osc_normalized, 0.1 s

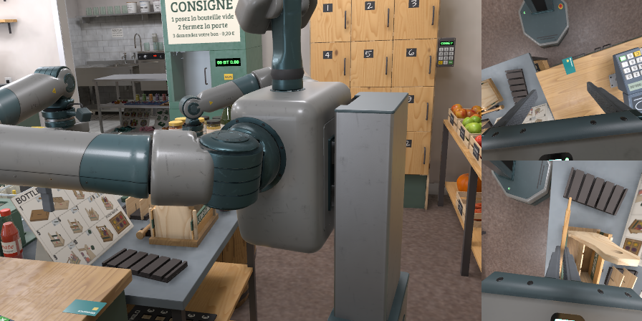R 530 -419 213, -1 1 -100, 99 14 -1, 8. L 544 119 359, 0 0 -100, 0 100 0, 128. Base. Camera -264 891 724, 42 -87 -28, -91 -42 -5

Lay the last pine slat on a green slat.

[0.046, -0.108, -0.056, 0.001, 0.002, 0.020, 1.00, 0.000, 0.000, 0.000, 0.000, 0.000, 0.000, -1.00, 0.000, 0.000, 0.000]
